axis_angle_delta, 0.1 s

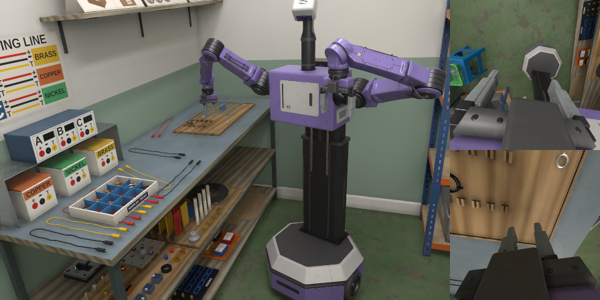R 81 -631 94, 1 0 -100, -65 76 0, 34. L 317 280 301, 0 0 -100, 0 -100 0, 94. Base. Camera 1545 903 714, -66 -65 -37, -67 73 -8

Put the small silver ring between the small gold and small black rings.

right position: -7.3 -0.5 -0.2; rotation: 0.00 0.09 1.00 6.3
left position: 0.0 0.0 0.0; rotation: 0.89 -0.45 0.00 0.1
base: 0.0 0.0 0.0
